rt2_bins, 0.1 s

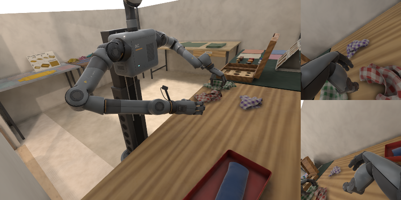R 482 -67 976, -2 94 -34, 100 2 1, 49, tips 17 14 123, 27 80 124, 6 80 124, -16 81 121. L 459 403 886, 4 -4 -100, -98 -18 -3, 48, tips 17 -15 123, 26 -79 125, 6 -79 124, -15 -79 121. Base. Camera 749 -716 1379, -58 66 -47, 78 61 -11

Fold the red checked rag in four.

0 128 128 128 128 128 128 123 128 128 128 128 128 128 128 128 128 128 128 128 121 123 126 124 145 131 129 128 128 128 128 128 128 128 128 128 128 128 128 128 128 128
